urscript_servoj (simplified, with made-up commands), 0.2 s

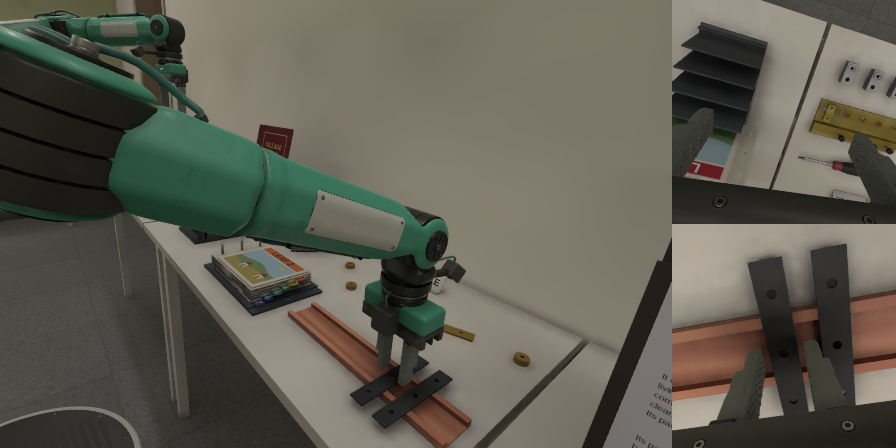R joints 33 77 -51 73 -96 70 0, 484 -698 33, 1 0 -100, -11 -99 0, 32. L joints 111 44 -99 108 106 -91 62, 543 197 363, 0 0 -100, 0 100 0, 110. Torso joints 692. Base. Camera 97 -930 395, 69 66 -31, 71 -71 6
right: servoj([0.5734, 1.3465, -0.8936, 1.2827, -1.6699, 1.2166, -0.0069])
right: rq_move(180)
left: servoj([1.9430, 0.7763, -1.7231, 1.8784, 1.8544, -1.5969, 1.0857])
left: rq_move(0)
set_torso([0.692])
set_base([0.000, 0.000, 0.0000])

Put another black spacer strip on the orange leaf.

right: servoj([0.5724, 1.3289, -0.8990, 1.2668, -1.6816, 1.2159, -0.0071])
set_base([0.000, 0.000, 0.0004])
